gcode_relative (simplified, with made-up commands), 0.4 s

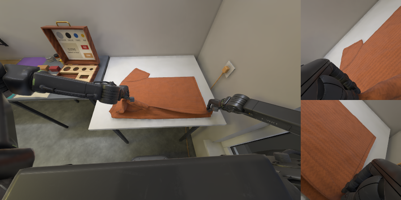R 406 -395 846, -15 0 -99, 99 -1 -15, 0, tips 13 34 105, 19 44 106, 5 43 106, -11 38 102, -23 40 92. L 461 112 945, 4 0 -100, -99 11 -4, 0, tips 11 -38 105, 19 -44 106, 3 -46 107, -10 -38 103, -23 -40 92. Base. Head -3 56. Camera 124 -5 1415, 55 -3 -83, -5 -100 0

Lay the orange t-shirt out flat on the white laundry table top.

T1 G91 G1 X3.9 Y0.1 Z-2.5 A0.2 B2.7 C0.0 S0.0
T2 G91 G1 X14.3 Y-0.3 Z-7.6 A0.2 B2.7 C0.8 S0.0
